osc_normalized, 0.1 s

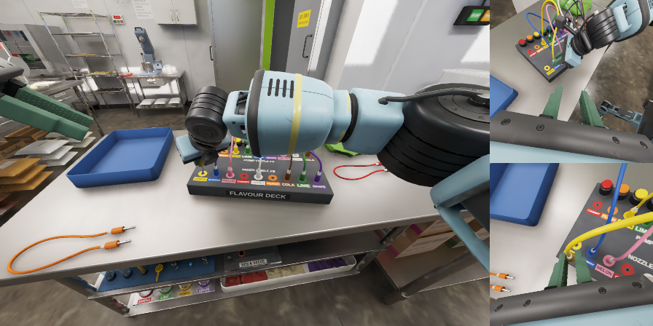R 589 127 1011, 49 32 -81, 56 -83 1, 14. L 441 248 1181, 34 -61 -72, -87 -49 0, 32. Base. Head 0 37. Camera 214 1 1283, 80 0 -60, 0 -100 0

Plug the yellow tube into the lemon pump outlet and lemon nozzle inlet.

[0.064, 0.022, -0.032, -0.005, -0.001, 0.005, 0.99, -0.036, 0.053, 0.024, -0.006, -0.002, -0.005, 0.42, 0.000, 0.000, 0.000, 0.000, 0.000]
